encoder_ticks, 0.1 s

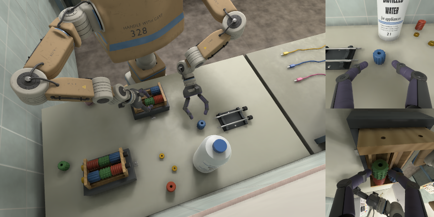R joints 96 52 -116 126 -38 3 -3, 297 -151 83, -2 57 -82, -95 24 19, 39, tips 0 -28 146, 0 27 146. L joints 81 4 -117 99 -39 -70 -118, 478 18 55, 82 -21 -54, -24 -97 1, 57, tips 0 37 146, 0 -36 146. Torso joints 537. Base. Camera 702 -334 882, -37 24 -90, 55 84 0
3142,2645,728,3486,1618,2083,2015,39,0,-28,146,0,27,146,2965,2093,719,3178,1599,1253,706,57,0,37,146,0,-36,146,537,0,0,2048

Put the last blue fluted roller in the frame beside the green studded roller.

3167,2653,741,3501,1600,2100,2038,39,0,-28,146,0,27,146,2917,2115,815,3168,1527,1251,730,57,0,37,146,0,-36,146,537,0,0,2048
